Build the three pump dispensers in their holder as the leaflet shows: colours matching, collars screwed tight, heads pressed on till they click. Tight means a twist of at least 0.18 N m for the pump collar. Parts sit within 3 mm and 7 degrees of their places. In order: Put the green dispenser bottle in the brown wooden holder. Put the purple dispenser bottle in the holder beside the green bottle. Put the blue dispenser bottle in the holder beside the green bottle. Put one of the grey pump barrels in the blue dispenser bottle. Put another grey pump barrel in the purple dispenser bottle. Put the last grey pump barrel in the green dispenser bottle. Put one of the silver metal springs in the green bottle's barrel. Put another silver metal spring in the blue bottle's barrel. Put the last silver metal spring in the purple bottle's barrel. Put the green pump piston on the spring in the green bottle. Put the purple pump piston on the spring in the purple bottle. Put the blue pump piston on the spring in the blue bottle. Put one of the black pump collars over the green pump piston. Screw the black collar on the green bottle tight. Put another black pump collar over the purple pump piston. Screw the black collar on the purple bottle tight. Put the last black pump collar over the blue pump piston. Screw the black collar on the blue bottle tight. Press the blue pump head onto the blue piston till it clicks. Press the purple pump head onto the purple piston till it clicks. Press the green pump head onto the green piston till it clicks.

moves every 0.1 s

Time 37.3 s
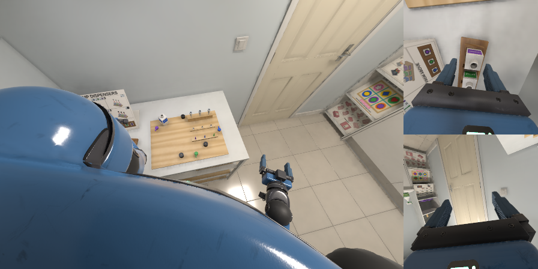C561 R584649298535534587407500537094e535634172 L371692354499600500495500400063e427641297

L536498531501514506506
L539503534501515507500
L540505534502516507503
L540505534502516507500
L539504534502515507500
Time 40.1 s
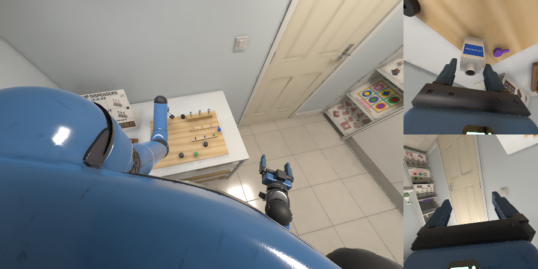C561 R584649298535534587407500537094e535634172 L425705401475594524431500428063e450641308

L500509500
L500505499
L500502499
hold
L500500500
L500500500500500500460
L500500500500500500460
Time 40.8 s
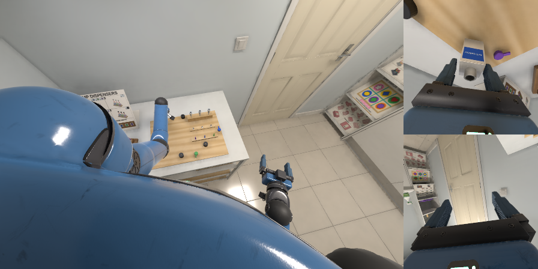C561 R584649298535534587407500537094e535634172 L425708401475594524431500428063e450641308

L500499500500500500460
hold
L500500500500500500460
L500500500500500500490
L500500500500500500490
L500500500500500500490
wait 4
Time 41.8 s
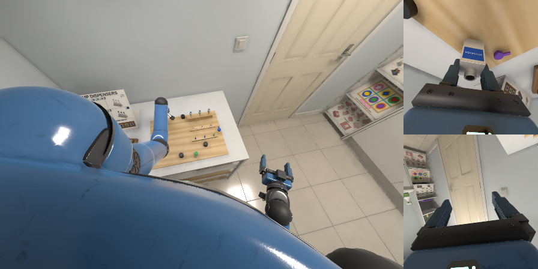C561 R584649298535534587407500537094e535634172 L425708401475594524431500428048e450641309

L498487499
L494475497
L480474490500496500500
L464478483500492500500
L456480479500490500500
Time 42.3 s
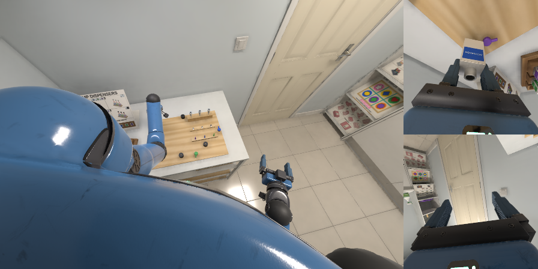C561 R584649298535534587407500537094e535634172 L417698397474594523435500424048e448643305

L454482478499490500500
L454483478499490500500
L454482479500490500500
L454482479500490501500
L454482478500490501500
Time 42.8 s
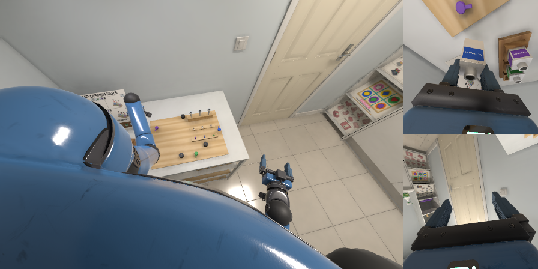C561 R584649298535534587407500537094e535634172 L389687383470594516452500412048e440643302

L455482477500490500500
L455482478500490500500
L454482478499490501500
L454482478499490501500
L455483478500491500500
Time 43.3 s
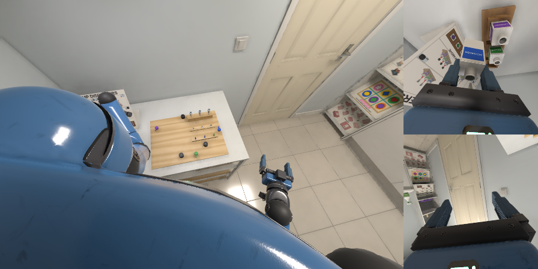C561 R584649298535534587407500537094e535634172 L364677371467594510470500405048e430640302

L455482479500491500500
L455482478500490500500
L455482478500490501500
L455483478500490501500
L455485478500490500500
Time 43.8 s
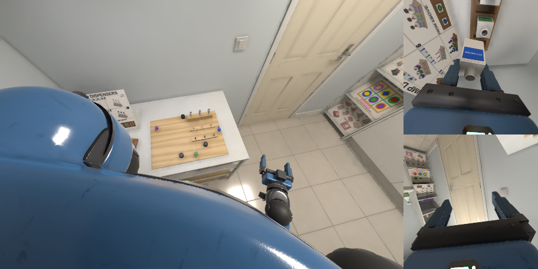C561 R584649298535534587407500537094e535634172 L341669360466594505486500401048e417634304

L458498479500490500500
L464513482500491500500
L477527489500495501500
L489537495
L498542499
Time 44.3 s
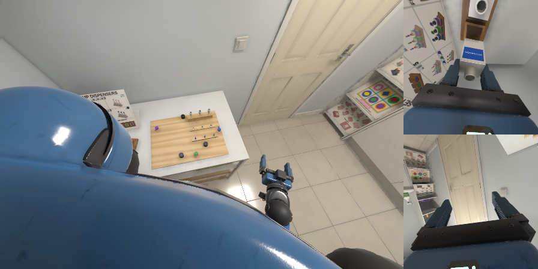C561 R584649298535534587407500537094e535634172 L324680352466594500499500400048e408628303

L501540501
L502531501
L502521501
L501513500
L501507500
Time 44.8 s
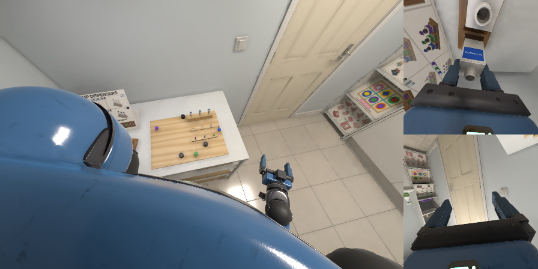C561 R584649298535534587407500537094e535634172 L325693352465594501498500400048e408628303

L501503500
L501502500
hold
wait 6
L501499500
hold
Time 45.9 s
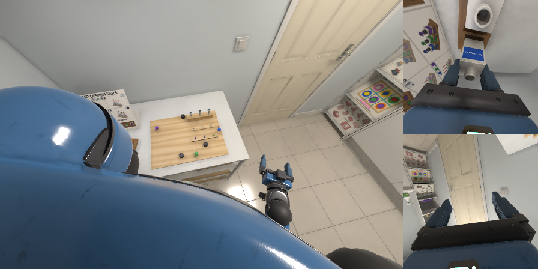C561 R584649298535534587407500537094e535634172 L325694352465594501498500400048e408628303

hold
hold
L501506500500501500500
L501512500
L500514500
L500514500
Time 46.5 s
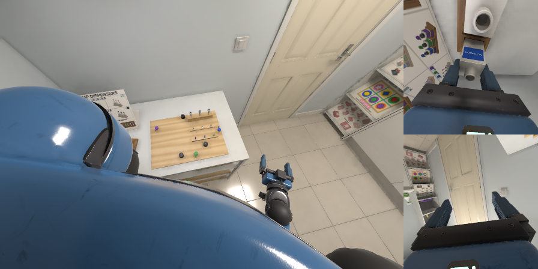C561 R584649298535534587407500537094e535634172 L325698353466594501497500400048e407628304

L500514500
L501513500
L501510500
L501506500
L500503500
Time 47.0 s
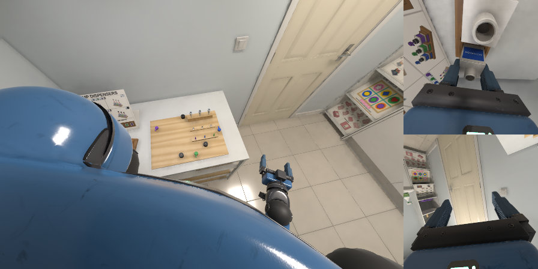C561 R584649298535534587407500537094e535634172 L325704353465594501497500400048e406626305

hold
hold
L501500500500500499515
hold
hold
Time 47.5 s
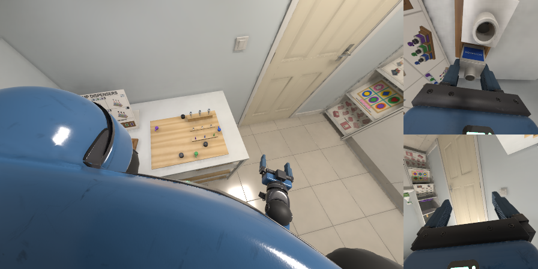C561 R584649298535534587407500537094e535634172 L325705353466594501498500400048e406625305

hold
hold
hold
L499498500
L499488500
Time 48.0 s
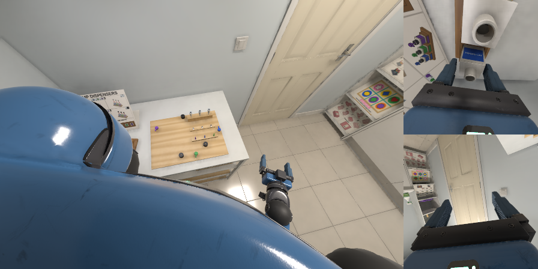C561 R584649298535534587407500537094e535634172 L325705353466594501497500400063e405625305

L500476500
L505466501500501500500
L511462504500503500492
L527473510500509500500
L543489515499514500486
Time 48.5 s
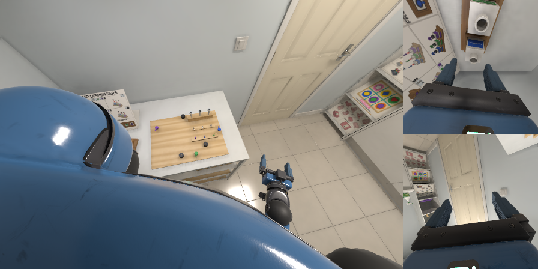C561 R584649298535534587407500537094e535634172 L331689355466594504491501400063e413632302

L551498518499516500500
L552500519500516500479
L552500519500517500500
L552500519500517500496
L552500519500516500500
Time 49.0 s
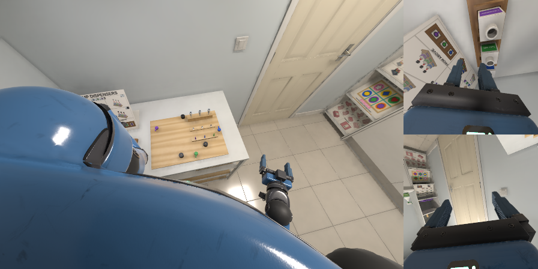C561 R584649298535534587407500537094e535634172 L359688365468594514461500408038e430642297

L552500519500516499500
L552500519500517499500
L552500519500517500500
L553500518500516500500
L552499518500516499500
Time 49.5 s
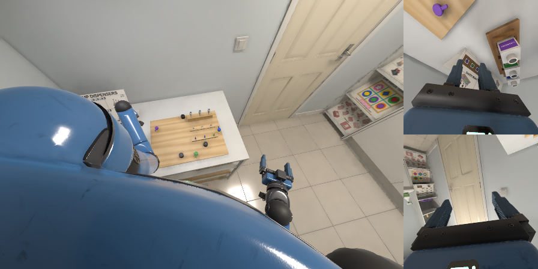C561 R584649298535534587407500537094e535634172 L388688375474594522434500425038e441646293

L552499518500516499500
L552500519500516500500
L552500518500516500500
L552499518500517499500
L552499518500517499500
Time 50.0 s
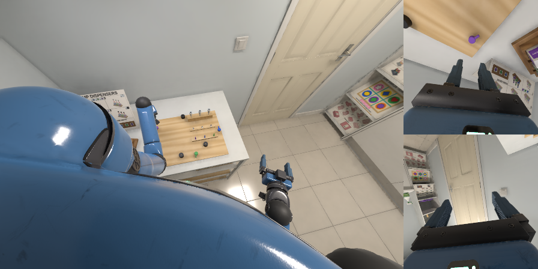C561 R584649298535534587407500537094e535634172 L417687385482594529414499449038e448647293

L552499519500516500500
L552499519500516500500
L552499518500516499500
L553500517500516499500
L553499517501517499500
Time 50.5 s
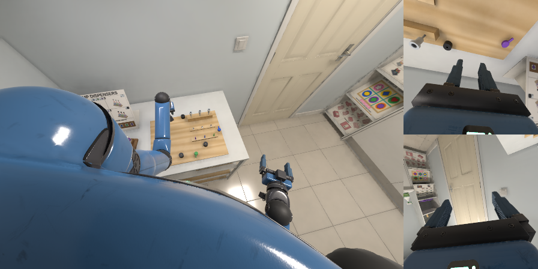C561 R584649298535534587407500537094e535634172 L446687395492594533403499477038e454646297

L552499518501517499500
L552499517500516500500
L553498517500516500500
L553499517500516499500
L552499517500516499500
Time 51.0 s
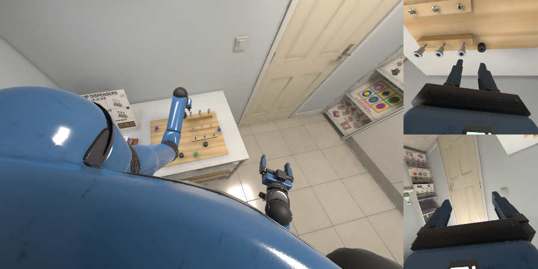C561 R584649298535534587407500537094e535634172 L475687405502594534400500508038e462642307

L551500517500516500500
L545506515500514500500
L537512512500512499500
L520516506500507499500
L506517502
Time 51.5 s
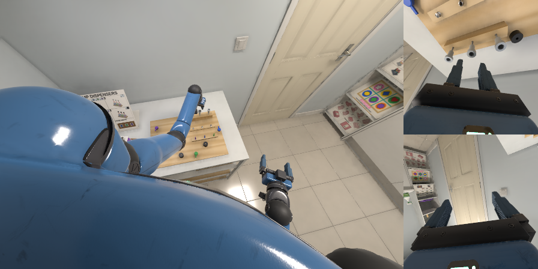C561 R584649298535534587407500537094e535634172 L497691412510594532405500531038e469635316

L499513500
L499507499
L499504499
hold
L500501500
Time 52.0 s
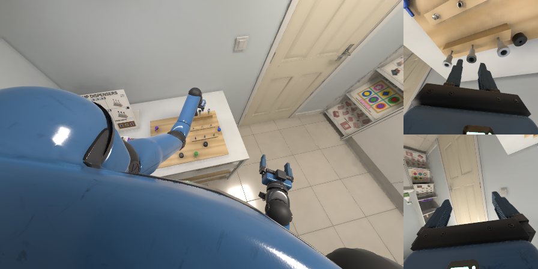C561 R584649298535534587407500537094e535634172 L497696412511594532405500531038e470635316

hold
hold
hold
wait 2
L499507500
L499513500
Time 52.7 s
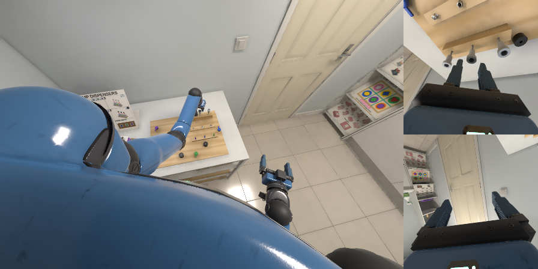C561 R584649298535534587407500537094e535634172 L497697412511594532405500531038e469635316

L500511500
L500507500
hold
hold
L500499500500500500463
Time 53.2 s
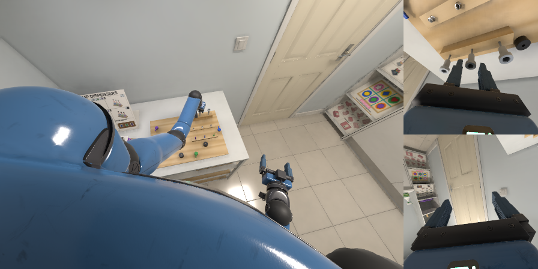C561 R584649298535534587407500537094e535634172 L497701412511594532405500531038e470635317

hold
L500500500
hold
hold
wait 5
L500501499
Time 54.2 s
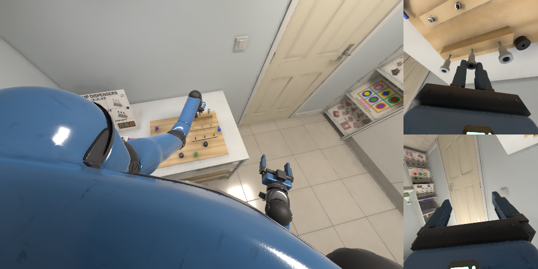C561 R584649298535534587407500537094e535634172 L497701412511594532405500531023e470635317

hold
hold
L500501499500500500500
hold
L500499500
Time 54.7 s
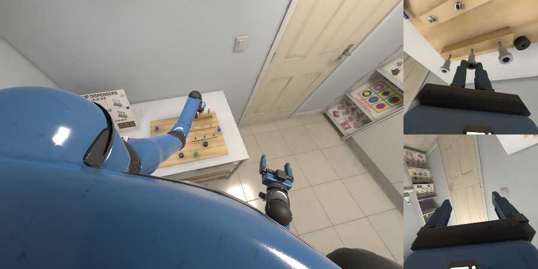C561 R584649298535534587407500537094e535634172 L497701412511594533405500531023e469636316

L500489500
L500476500
L500466500
L499461500
L497457499
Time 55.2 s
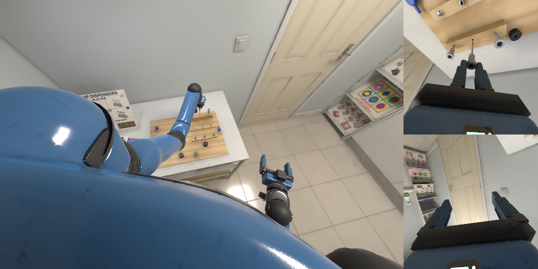C561 R584649298535534587407500537094e535634172 L497687412511594533405500531023e469636315

L491456497500499500500
L475466493500495500500
L459480487499490500500
L450490484499488500500
L447494483500488500500
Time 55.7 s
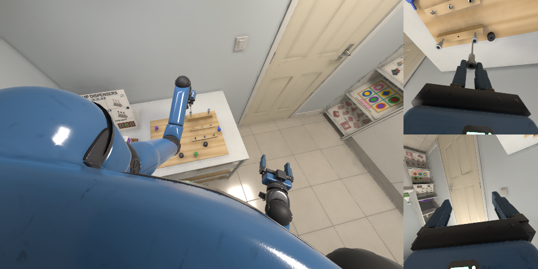C561 R584649298535534587407500537094e535634172 L478671405506594534402501517023e464639311

L446496482500489500500
L447497482500488501500
L447497482500488501500
L448497482499488500500
L448497483499488500500
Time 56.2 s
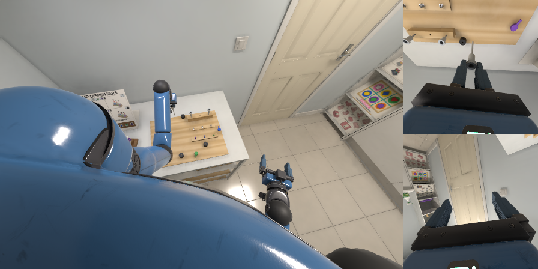C561 R584649298535534587407500537094e535634172 L449669396499594534400501495023e454644302

L447497483500488501500
L447497482500489501500
L447497482500489500500
L447496482500488500500
L447496482500488501500
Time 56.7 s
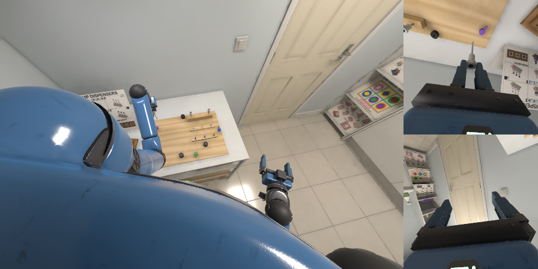C561 R584649298535534587407500537094e535634172 L419667386491594533404501473023e447646297

L448496482500489501500
L448496482499489500500
L448496482499488500500
L448496483500488501500
L448496482500488501500
